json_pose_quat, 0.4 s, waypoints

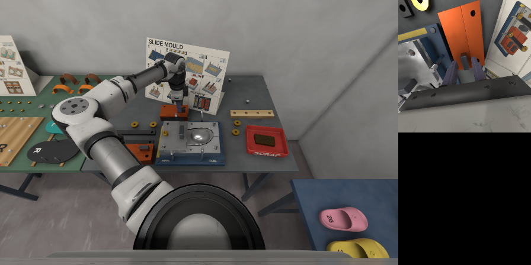R 793 94 57, 0 1 -100, 100 0 0, 32. Base. Head 0 54. Camera 243 0 610, 58 0 -81, 0 -100 0
{"arm": {"position": [0.793, 0.094, 0.057], "rotation": [0.003, -0.708, -0.706, -0.004], "gripper": 0.032}, "base": [0.000, 0.000, 0.000], "head": [0.001, 0.949]}

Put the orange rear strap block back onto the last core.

{"arm": {"position": [0.794, 0.094, 0.039], "rotation": [0.001, -0.708, -0.706, -0.004]}, "head": [-0.001, 0.948]}
